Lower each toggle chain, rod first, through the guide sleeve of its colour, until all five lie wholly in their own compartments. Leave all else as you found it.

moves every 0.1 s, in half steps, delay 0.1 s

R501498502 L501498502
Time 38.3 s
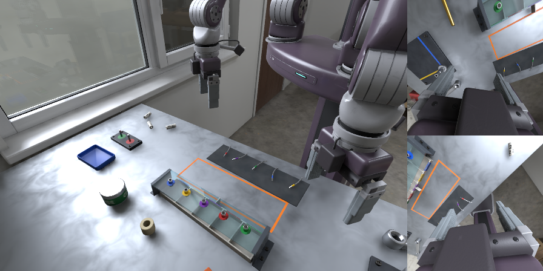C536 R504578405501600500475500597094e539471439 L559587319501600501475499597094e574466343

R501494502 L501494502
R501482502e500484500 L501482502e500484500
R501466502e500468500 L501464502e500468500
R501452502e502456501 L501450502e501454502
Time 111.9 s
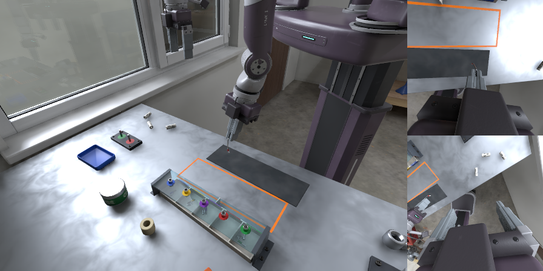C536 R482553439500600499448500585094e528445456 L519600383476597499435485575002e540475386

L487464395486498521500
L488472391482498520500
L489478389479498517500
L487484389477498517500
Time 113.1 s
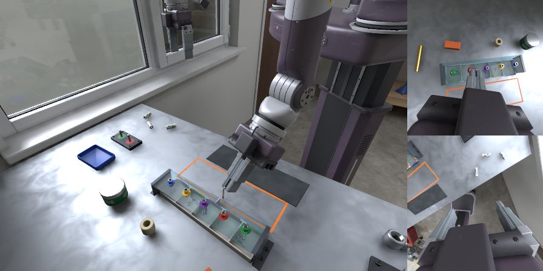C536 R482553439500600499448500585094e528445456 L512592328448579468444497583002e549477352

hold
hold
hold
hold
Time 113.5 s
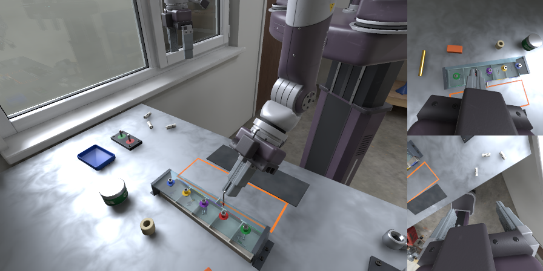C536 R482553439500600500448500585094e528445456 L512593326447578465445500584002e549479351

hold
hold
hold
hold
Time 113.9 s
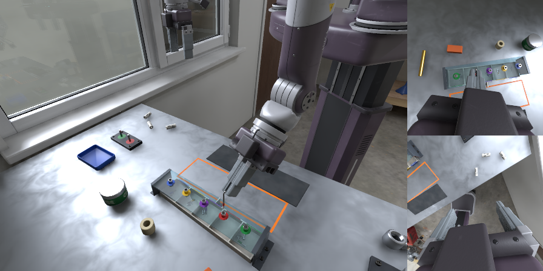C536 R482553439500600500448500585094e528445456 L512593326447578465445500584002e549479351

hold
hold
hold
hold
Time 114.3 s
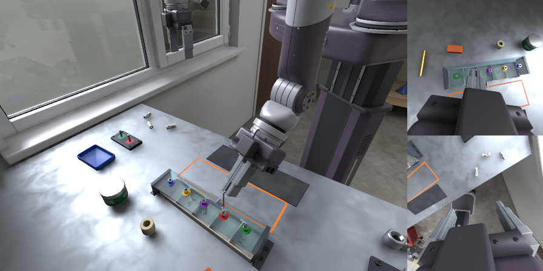C536 R482553439500600500448500585094e528445456 L512593326447578465445500584002e549479351

hold
hold
hold
hold
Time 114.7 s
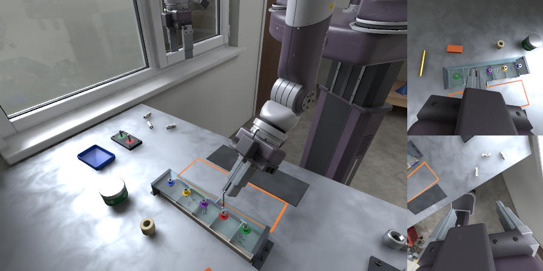C536 R482553439500600500448500585094e528445456 L512593326447578465445500584002e549479351

hold
hold
hold
hold
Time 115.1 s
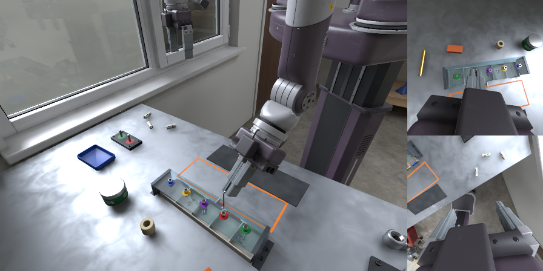C536 R482553439500600500448500585094e528445456 L512593326447578465445500584002e549479351

hold
hold
hold
hold
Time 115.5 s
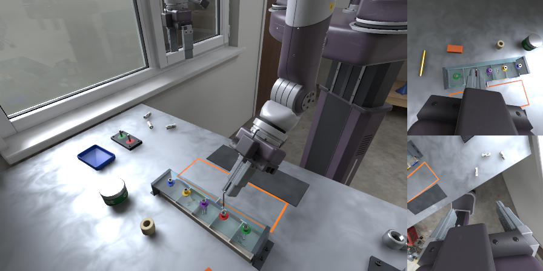C536 R482553439500600500448500585094e528445456 L512593326447578465445500584002e549479351

hold
hold
hold
hold
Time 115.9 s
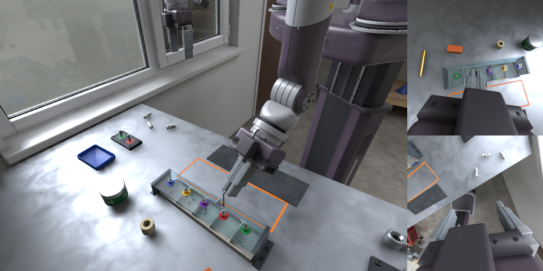C536 R482553439500600500448500585094e528445456 L512593326447578465445500584002e549479351

hold
hold
hold
hold
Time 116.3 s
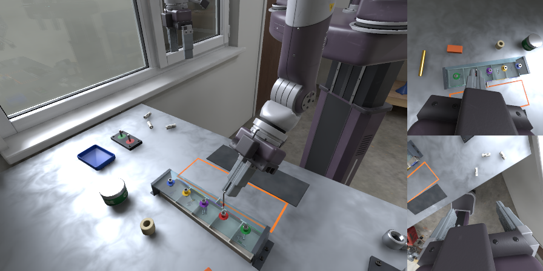C536 R482553439500600500448500585094e528445456 L512593326447578465445500584002e549479351

hold
hold
hold
hold
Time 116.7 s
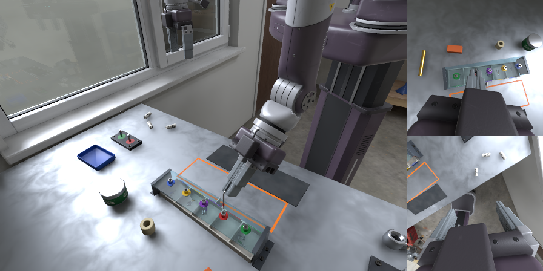C536 R482553439500600500448500585094e528445456 L512593326447578465445500584002e549479351

hold
hold
hold
L501502502
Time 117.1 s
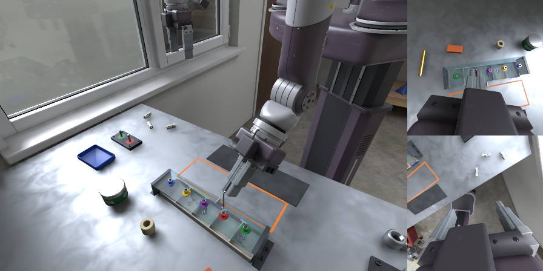C536 R482553439500600500448500585094e528445456 L512593326447578465445500584002e549479351

L501508502
L501512502
L503512503
L503514503
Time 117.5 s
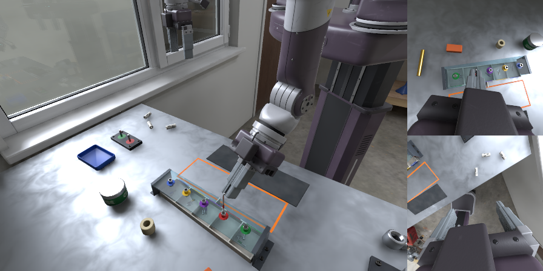C536 R482553439500600500448500585094e528445456 L512595326447577465445500584002e549481351

L502518501
L502530501
L502540501
L501542502
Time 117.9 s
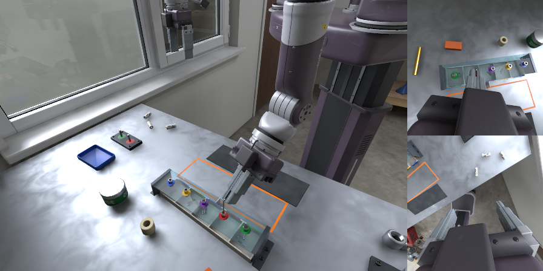C536 R482553439500600499448500585094e528445456 L512600327447578465445500584002e548485350

L501536502
L501522502
hold
hold
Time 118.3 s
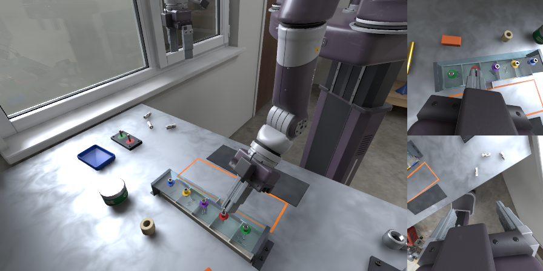C536 R482553439500600500448500585094e528445456 L512607327447577465445500584002e546493350

L504496501
hold
hold
hold
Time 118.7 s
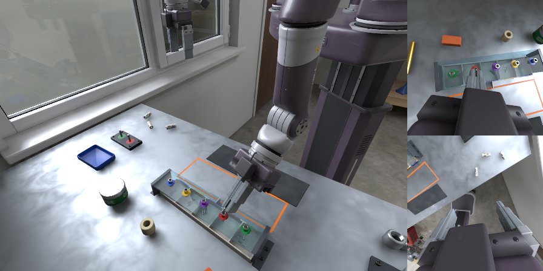C536 R482553439500600500448500585094e528445456 L512607327447578465445500584002e547493350

hold
hold
L501498502500500500517
hold
